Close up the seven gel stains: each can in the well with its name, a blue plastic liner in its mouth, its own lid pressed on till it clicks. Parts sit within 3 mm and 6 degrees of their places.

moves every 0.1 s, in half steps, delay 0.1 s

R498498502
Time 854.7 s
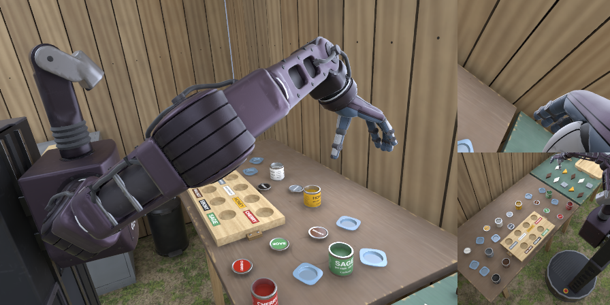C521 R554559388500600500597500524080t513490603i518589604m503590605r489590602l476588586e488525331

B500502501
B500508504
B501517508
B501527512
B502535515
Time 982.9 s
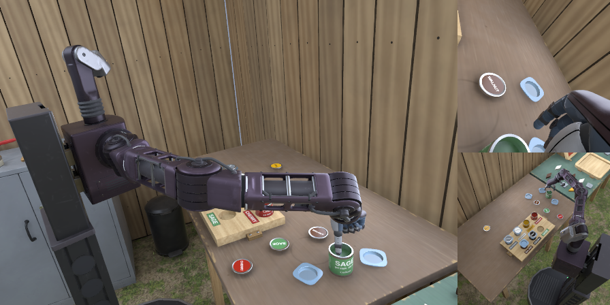C521 R549616395500600500549500587044t512501605i512578605m505536562r492534556l482533550e475566383

hold
hold
hold
R498512502
R496526501
R496536501
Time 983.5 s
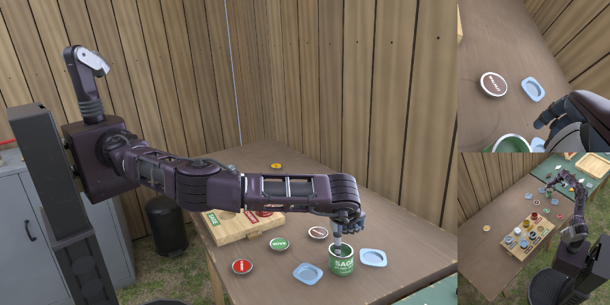C521 R549619395500600500549500587044t512501605i512578605m505536562r492534556l482533550e475566384

R496538501t500504500i500495500
R498532502
R498524502t500504500i500495500
R497512504
Rt501507500i501493500m500500499r500500499l500500499
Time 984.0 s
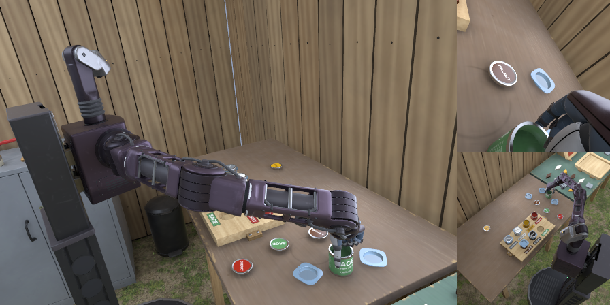C521 R549627395500600500549500587037t512505605i512573605m505536562r492534556l482533550e476567385

Rt500501500i500497500m500501500r500501500l500500501
Rt500506500i500492500m500500498r500500498l500500499
Rt501511499i501487499m500500497r500500497l501500498
R498496502t501515499i501486499
R497484504t501516498i501484498m500500497r500500498l501501498
R492468509500498500500t500517499i501484498m500500497r500500498l501500498
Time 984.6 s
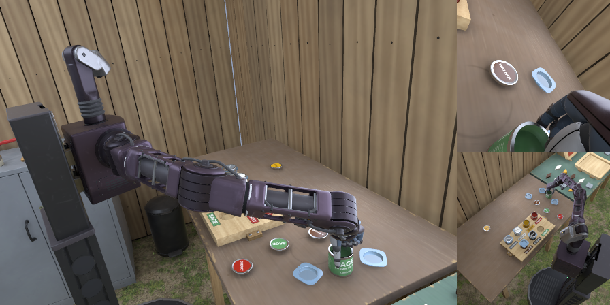C521 R549626395500600500549500587033t513507604i513569605m505537559r492534552l482533548e476567384

R477450522500494500500r500500498l500500498
R458438536500492500500m500500497r500500498l500500498
R437448556500488500500
R420472569500484500500t501516498m500500498r500500498l500500498e441522459
R412490580500480500500
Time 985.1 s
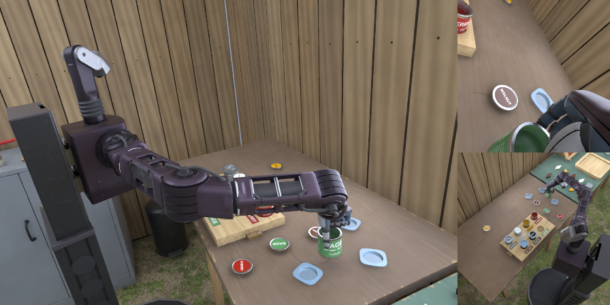C521 R540615403500600499543500590032t512508605i512569605m505537555r492534550l482533545e465568375

R409496583502480500500m500501498r500501498l500501499
R407500585502480502500
R407500583502480502500
R409500583502478502500e476510489
R412500582502480502500r499501499l500501499e483508492
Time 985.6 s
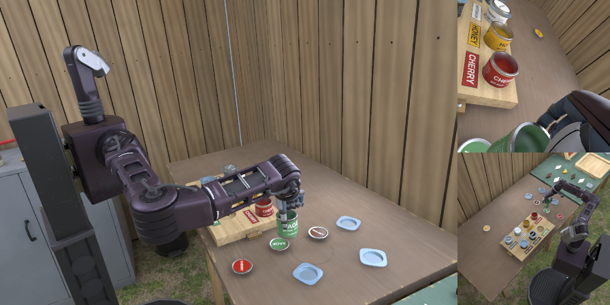C521 R518614423501600499528500596033t512508605i512569605m505538553r492535548l482534544e455572369

R409500583502480502500e489506496
R409502583500480502500e498502500
R409500583502480502500
R409502583502480502500
R414502578502480502500
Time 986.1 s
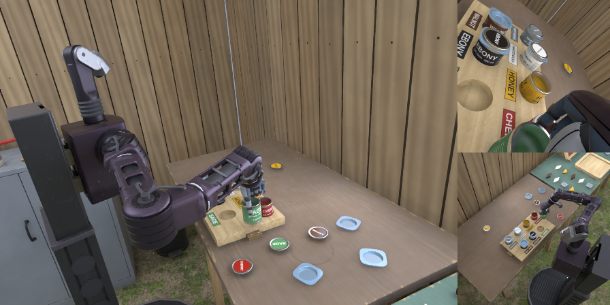C521 R496615443500600500512500599033t512508605i512569605m505538553r491535547l482535543e454572369

R421506574500482502500
R442512555500486502500
R460518537502490502500
R480514516
hold
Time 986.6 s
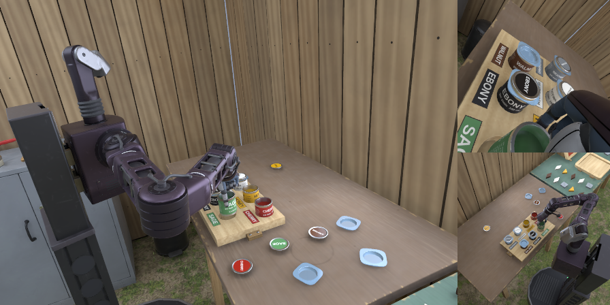C521 R481617457500600500499500600033t512508605i512569605m505538553r491535547l482535543e460569372

R499500504
hold
hold
R500504502
R499508504
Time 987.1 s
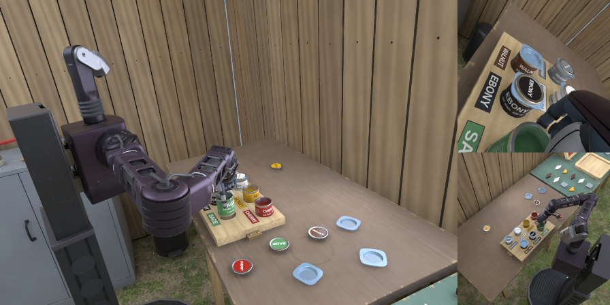C521 R480618457499600500499500600033t512508605i512569605m505538553r491535547l482535543e460569372

R499514504
R499518504
R498522502
R498524502
R498518502
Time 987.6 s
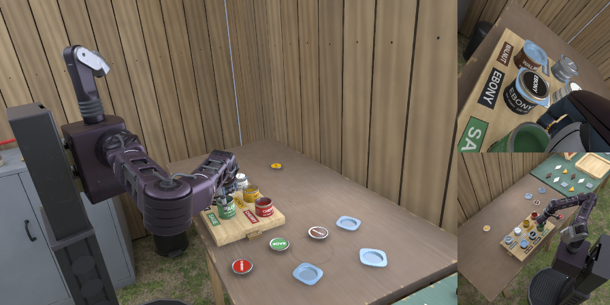C521 R480622457499600500499500600033t512508605i512569605m505538553r491535547l482535543e461569373

hold
R500500502
hold
hold
hold
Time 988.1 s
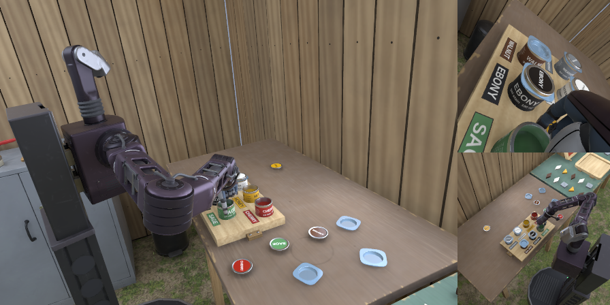C521 R480624457499600500499500600033t512508605i512569605m505538553r491535547l482535543e461569373

hold
R502498502
hold
hold
R500500502
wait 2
